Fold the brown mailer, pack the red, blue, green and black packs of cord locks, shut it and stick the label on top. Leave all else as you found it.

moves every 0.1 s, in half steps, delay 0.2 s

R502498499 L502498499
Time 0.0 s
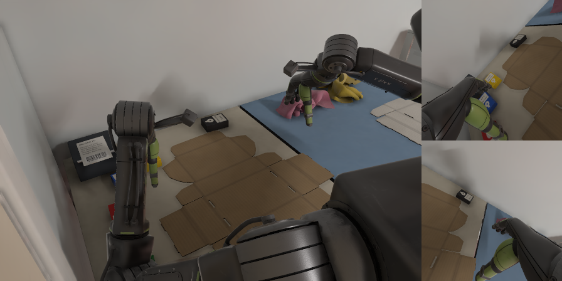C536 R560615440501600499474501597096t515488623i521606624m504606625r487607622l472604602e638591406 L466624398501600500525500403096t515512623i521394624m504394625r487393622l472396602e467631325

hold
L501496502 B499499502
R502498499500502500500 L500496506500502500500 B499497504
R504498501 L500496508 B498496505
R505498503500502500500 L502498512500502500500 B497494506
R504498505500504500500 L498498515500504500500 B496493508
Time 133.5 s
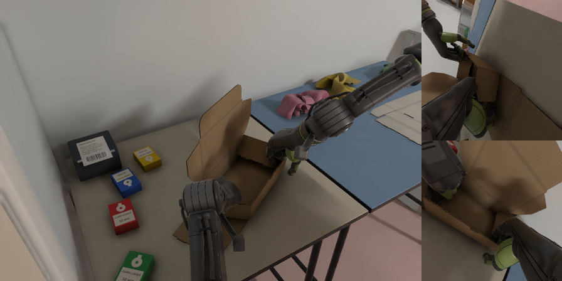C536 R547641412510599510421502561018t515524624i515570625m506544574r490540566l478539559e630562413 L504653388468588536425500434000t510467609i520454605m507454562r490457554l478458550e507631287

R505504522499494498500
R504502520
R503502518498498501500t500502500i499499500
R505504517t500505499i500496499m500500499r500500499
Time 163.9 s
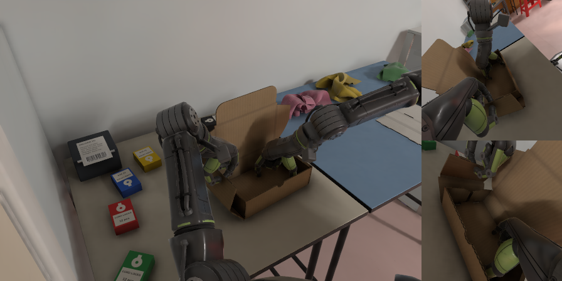C536 R542650412499600500409499543052t513499624i515589625m506544572r490540565l478539559e637582417 L507630391498600498427497432000t517466606i519447608m506455563r490457556l478458551e502614313

L500466500t500512501i498484499m500500506r500502506l500501504
L503462503t500508502m500500506r500501504
L503470503499500498500t500501500m500500505r500501506l501503504
Lt500498499m500501504r500501505l501502503
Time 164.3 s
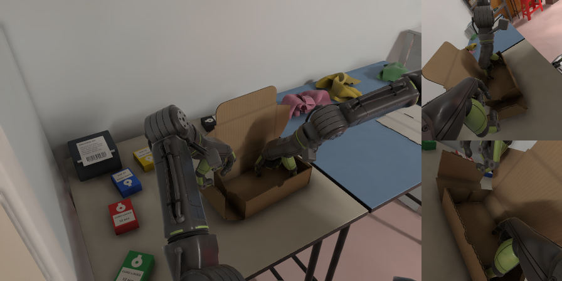C536 R542650412499600500409499543052t513499624i515589625m506544572r490540565l478539559e637582417 L505627389501600501427501432019t516478606i517431608m506456568r490458559l478459554e501613311

L501496502500500500500t500498499r500501503l501501503
L501500502m500500502r500500502
Lm500500501
Li500500501l500500501
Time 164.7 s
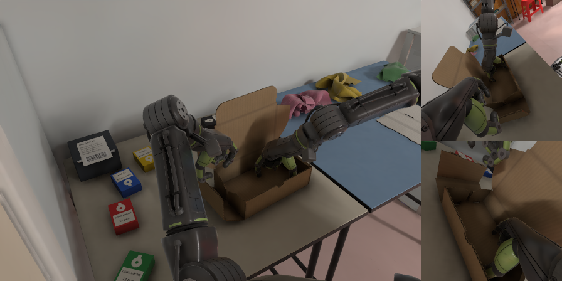C536 R542650412499600500409499542052t513499624i515589625m506544572r490540565l478539559e637582417 L505623390501600501427502432021t517478606i517428607m506457573r490460565l479461558e501611312

Lt500502503i499497506
Lt501511513i498487514
Lt501522517i498475515
Lt500529512i500472508
Lt500523504i501483502
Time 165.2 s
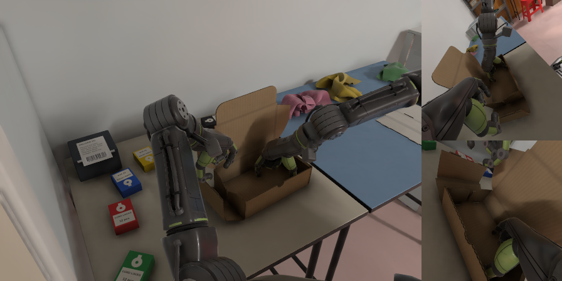C536 R542650412499600500409499543052t513499624i515589625m506544572r490540565l478539559e637582417 L505623390501600501427502432027t517481612i515423615m506457574r490460566l479461559e501611312

Lt498512499i501493499
Lt498504499
hold
hold
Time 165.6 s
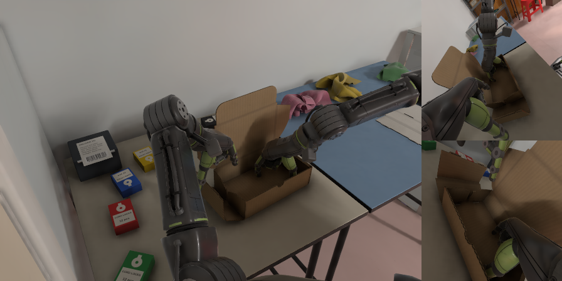C536 R542650412499600500409499543052t513499624i515589625m506544572r490540565l478539559e637582417 L505623390501600501427502432070t517511624i515395624m506457574r490460566l479461560e501611312

L496498501501494498500
L493496498505488494500t500499500i500499500
L488492495510480491500t500495501i500504501m500500499
L486490494513472488500t500496501i500502500m500499500
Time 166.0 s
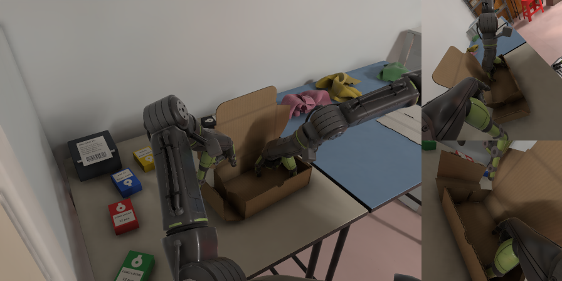C536 R542650412499600500409499542052t513499624i515589625m506544572r490540565l478539559e637582417 L505623390502600502428502431069t515512623i515399625m506457574r490460566l479461560e501611312

L486492494514468485500t500493502i500503501m500499500
L486492494516470485500t500487502i500508502m500500498r500500498l500499498
L484490495514470485500t500496501i500503501m500501500r499500500l500499500
L484490495514468485500t500492501i500509501m500501498r500500498l500500499
